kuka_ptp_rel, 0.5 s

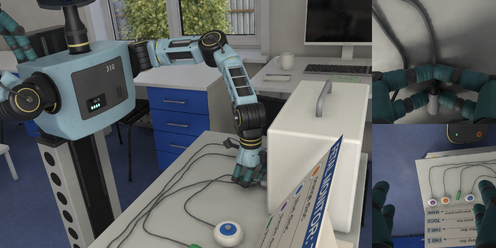R joints 18 145 10 88 -33 115 97, 294 -373 1272, 0 0 -100, 0 100 0, 112, tips 19 -66 131, 19 66 131, -19 66 131, -19 -66 131. L joints 98 18 -123 73 -72 65 129, 539 111 792, -2 1 -100, 16 99 0, 0, tips 19 5 108, 19 -6 108, -19 -12 107, -19 13 107. Torso joints 630. Base. Camera 883 -640 1379, -54 73 -42, 83 55 -10

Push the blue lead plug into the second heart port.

R: PTP_REL {A1 0.10, A2 0.00, A3 0.00, A4 0.07, A5 0.02, A6 0.02, A7 0.04}
L: PTP_REL {A1 6.80, A2 4.78, A3 1.63, A4 5.53, A5 1.76, A6 4.45, A7 1.95}
